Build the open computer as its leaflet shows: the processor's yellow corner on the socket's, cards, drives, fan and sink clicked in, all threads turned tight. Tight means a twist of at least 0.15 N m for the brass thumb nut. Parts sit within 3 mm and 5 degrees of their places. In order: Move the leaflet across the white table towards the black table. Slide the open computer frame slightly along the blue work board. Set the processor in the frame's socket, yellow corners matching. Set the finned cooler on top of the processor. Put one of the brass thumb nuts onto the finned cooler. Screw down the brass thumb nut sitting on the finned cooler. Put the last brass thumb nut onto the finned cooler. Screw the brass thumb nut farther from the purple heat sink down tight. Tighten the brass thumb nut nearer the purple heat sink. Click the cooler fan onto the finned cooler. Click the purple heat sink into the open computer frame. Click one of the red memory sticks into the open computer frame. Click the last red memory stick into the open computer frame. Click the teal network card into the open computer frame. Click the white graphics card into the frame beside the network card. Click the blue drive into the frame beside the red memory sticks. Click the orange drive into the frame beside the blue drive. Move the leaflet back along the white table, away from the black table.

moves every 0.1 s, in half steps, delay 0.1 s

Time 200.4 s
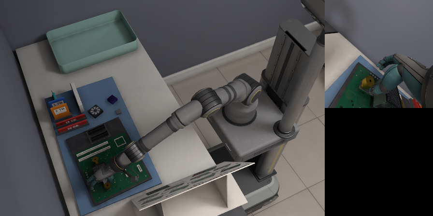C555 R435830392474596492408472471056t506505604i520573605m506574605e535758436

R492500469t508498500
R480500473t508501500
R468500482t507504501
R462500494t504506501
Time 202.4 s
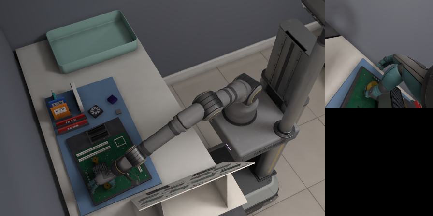C555 R435829387474596492408473471065t512496604i520573605m506574605e534762434

R465500508t501510501
R469500520t499510500
R481498529t496508500
R493500536t494505500
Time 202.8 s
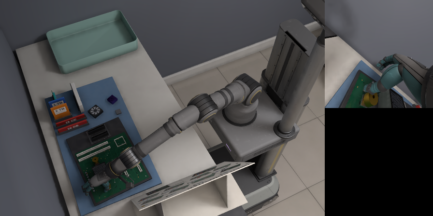C555 R430829387474596491408473472055t519506605i520573605m506574605e530765436

R509500533t493502500
R521502529t493498500
R531502520t494494500
R536502511t496491500
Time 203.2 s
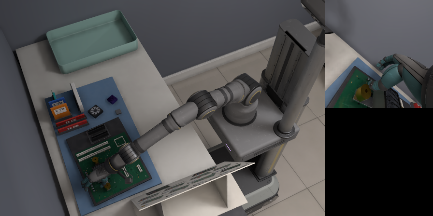C555 R430829391474596491408472472046t513515604i520573605m506574605e531762437

R535502498t499489500
R530502488t502488499
R520500486t504490499
Rt506493500
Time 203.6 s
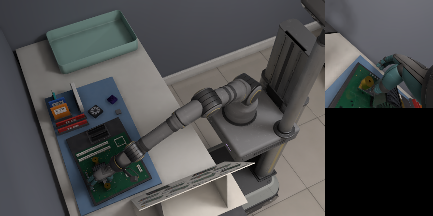C555 R435829392474596492408472471055t506506604i520573605m506574605e535758436

Rt508497500
Rt505501501
Rt502504501
Rt500505501
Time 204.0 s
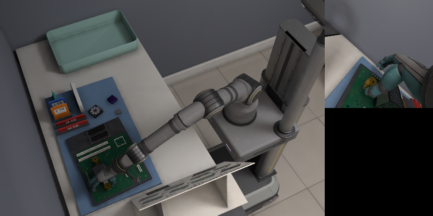C555 R437829390474596492408472471061t513500604i520573605m506574605e536758435

Rt499505500
Rt499505500
Rt499505500
R497500501t499506500
hold
Rt500507500
hold
R497500501t500507501
Rt500508501
R497500497
R494500487t500509500
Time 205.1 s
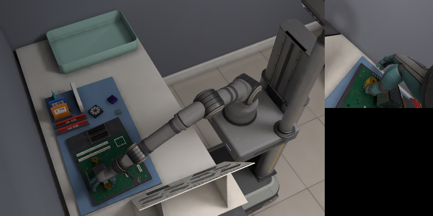C555 R437830390474596492408473471058t513503605i520573605m506574605e536758434

R489500479
R480500473
R470500478t502511500
R462500488t501513500
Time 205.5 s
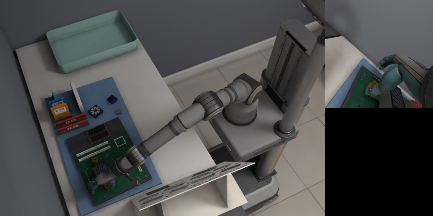C555 R435830386474596492408473471059t514502604i520573605m506574605e535761434

R458500503t499513500
R465498514
R476500525t496504500
R489500530t496498500
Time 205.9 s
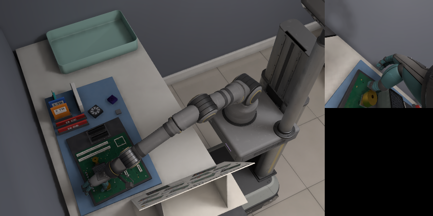C555 R429830387474596492408473472047t514514604i520573605m506574605e530766436

R502500529t499493500
R515498529t500492500
R526498521t501492500
R534500513t501491500
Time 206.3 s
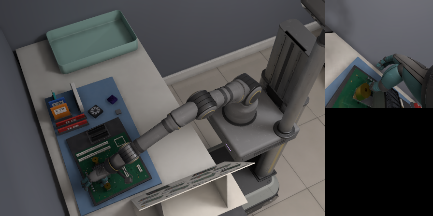C555 R430830391474596491408472472049t512512604i520573605m506574605e531763437

R536500501t502490500
R534500489t502490500
R525500479t504492500
R513500471t505494500
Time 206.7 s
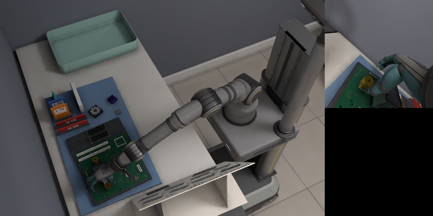C555 R435830392474596492408472471058t509503604i520573605m506574605e534758436

R499500468t506498500
R485500471t505501500
R474498479t504504500e476530506
R466500489t501505500e469534514
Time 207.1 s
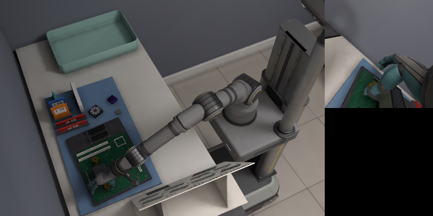C555 R435830387474596492408473471063t516498604i520573605m506574605e535760434

R463498503t499506500
R467498513t497505500
R476498525t495505501
R488500532t493504501
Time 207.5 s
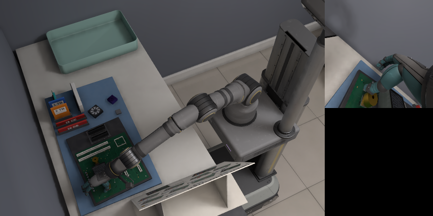C555 R430830387474596492408472472056t519505604i520573605m506574605e530766436

R502500535t492502500
R516502532t491499500
R527502525t492496499
R535502515t495493499
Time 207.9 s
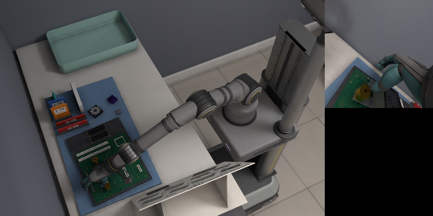C555 R430829392474596492408472472049t510512605i520573605m506574605e531762438

R537502503t498492499
R533500491t501491500
R530504488t503494500
R530514494t505496500
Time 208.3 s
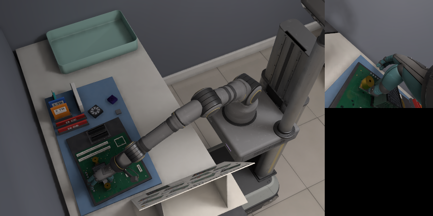C555 R436830392474596492408472471058t507503604i520573605m506574605e535758436

R528518500t506499500
Rt503502501
Rt502503501
hold
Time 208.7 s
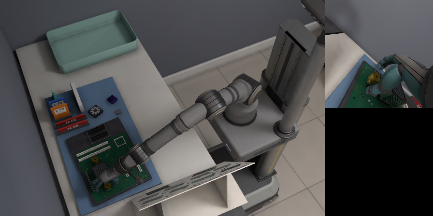C555 R439832391474596491408472471058t512503605i520573605m506574605e538757433

Rt500502500
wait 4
R497498501
R490488498
R481480495
R480480486
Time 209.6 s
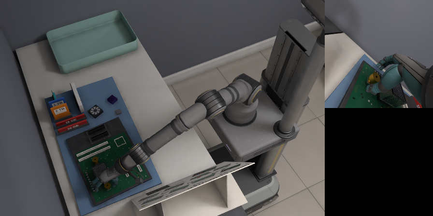C555 R438831391474596492408472471056t513505605i520573605m506574605e537757434

R482488478
R480494473500500500500
R476496474t501505500
R468498484t501507501
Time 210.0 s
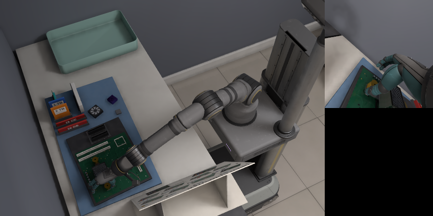C555 R436830388474596492408473471062t512499604i520573605m506574605e535759434

R462498494t500509501
R462500509t498510500
R469500520t496509500
R481500529
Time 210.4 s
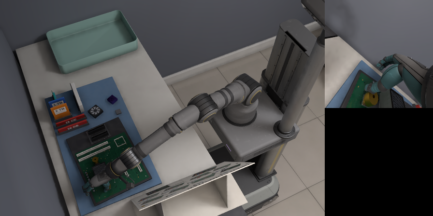C555 R430829387474596492408473472053t516508605i520573605m506574605e530765436

R496500533t494502500
R510500530t496499500
R522500526t498497500
R530500516t499495500
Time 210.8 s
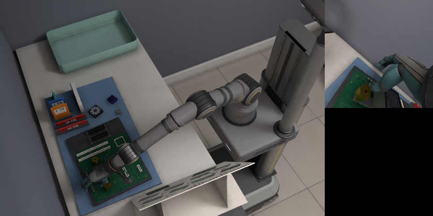C555 R430830391474596492408473472049t510512605i520573605m506574605e531762438

R533500508t500494500
R534500496t502492500
R529500485t503491500
R518498475t505492500
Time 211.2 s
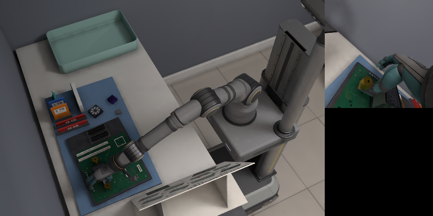C555 R434830392474596492408473471052t508508604i520573605m506574605e534759437

R507498469t507494500
R494498466t509496500
R480500469t510500500
R471500476t512504501
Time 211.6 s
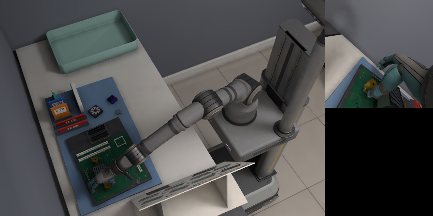C555 R436829389474596493408473471063t506497603i520573605m506574605e535759435

R463500486t513508501
R460500498t512512501
R466500511t509512500
R469500520t505513500
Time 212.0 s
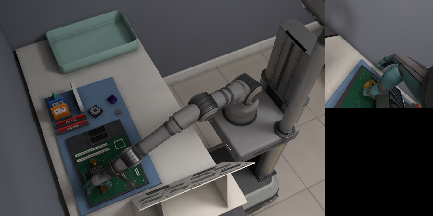C555 R431830387475596492408474471064t517496604i520573605m506574605e531764436

R473500526t501515500
R491500535t498516500
R515500540t494517499
R539498532t492517499
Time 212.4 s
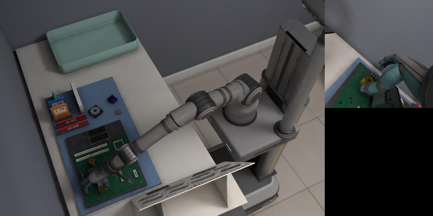C555 R429830391475596492408473471061t524500604i520573605m506574605e529765438

R555500512t493513499
R556508493t495497501
R544516485t496492502
R526516488t498492501
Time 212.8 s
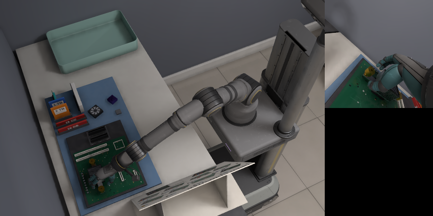C555 R437830393474596492408472471049t514512604i520573605m506574605e535757436

Rt499495500
hold
hold
R500500500
hold
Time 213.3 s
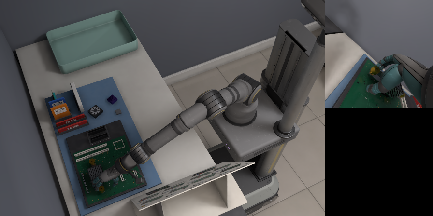C555 R439832391474596492408473472056t513505604i520574605m506574605e538757433

hold
R493504495505490487500t500506500m500495500
R486504491509478476500
R477500487515468467500t500506500m500495500
R473492488515464465500t500502500i500499500m500499500
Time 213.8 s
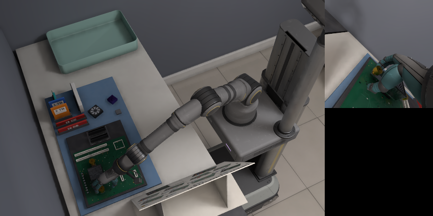C555 R438834390484599495409484462049t513510604i520574605m505569605e530759441

R476490491511470470500t500510499i499493500m500495499
R482492496508478478500t501520497i499488500m500491498
R492496499503488486500t500501500i500497500m500498500
Rt500494501i501498500
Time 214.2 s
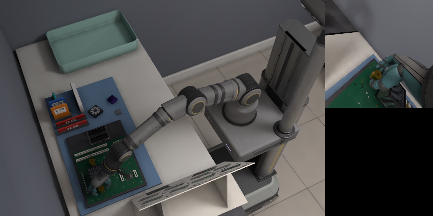C555 R436833389499600500414499449029t513522603i519565605m505563604e522771446

R500498500501498498500t499489501
Rt500495501i500499500
Rt500498500
hold
Rt500506500i500495500m500495500
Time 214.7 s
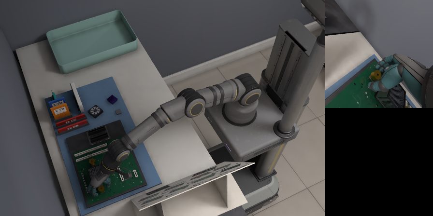C555 R436832389500600500414500449041t513513604i520566605m505566605e522772446

Rt500505500
Rt500505500i500495500m500495500
Rt500504500i500495500m500495500
Rt500504500i500495500m500495500
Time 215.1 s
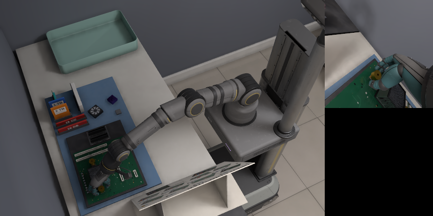C555 R436832389500600500414500449030t513518604i520560605m505560605e522772446

R499500502t500504500i500495500m500495500
Rt500504500i500494500m500495500
Rt500504500i500495500m500495500
Rt500504500i500494500m499500500
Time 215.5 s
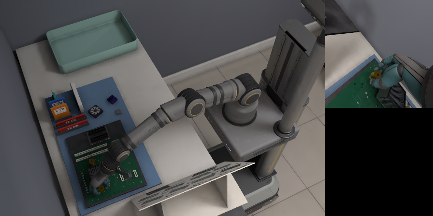C555 R435832389500600500414500449020t513522605i520554606m505555605e522772446

Rt500505499i499497499m500498499
Rt501515495i499493497m500493497
Rt502523491i498489495m500488495
Rt501517494i498490497m499491496
Rt501517494i498490497m499490496
R503498503t501518494
R510498508
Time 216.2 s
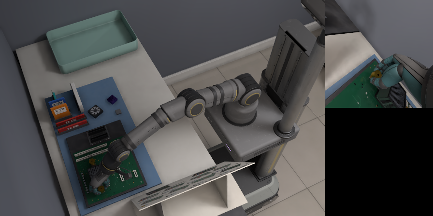C555 R436833389500600500414500449016t513524604i520553605m505554605e522772446

R517498511
R522498515t501521493i498487496m500488495
R526498516t501521492i498484494m500484493
R529498519i497482493m499482492
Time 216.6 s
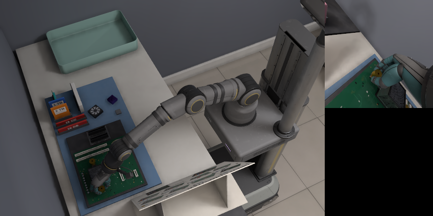C555 R437833389499600500414500449016t513527604i520554606m505556606e522768447

R526498516t502522491i497484494m499484493
R522498515
R517498513t503524490i498486495
hold
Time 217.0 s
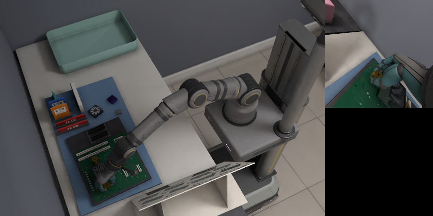C555 R441833392499600500414500449015t512526604i520552605m506555605e525761450

R507498505
hold
hold
hold
Rt504522491i497485494
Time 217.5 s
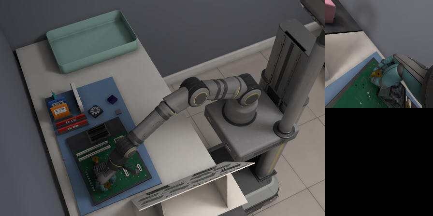C555 R442833392499600500414500449015t512526604i521553605m506556605e525760450

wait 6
R504498501501502498500
R501498503501516498500
R499498502501530498500
R499498504501542498500
R499498504500548500500
